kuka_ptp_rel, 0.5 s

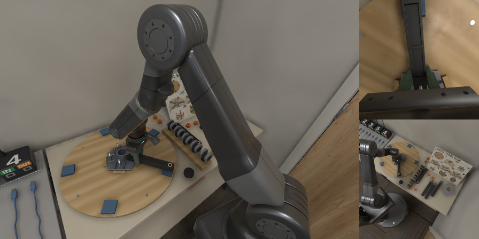R joints -34 51 90 0 39 165, 503 223 42, 0 0 -100, -76 65 0, 29. Torso joints 462. Base. Camera 14 311 641, 69 -39 -61, -43 -90 9

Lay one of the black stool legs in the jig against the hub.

PTP_REL {A1 0.03, A2 1.40, A3 0.02, A4 -0.01, A5 -1.42, A6 -0.02}
GRIP(15.1)
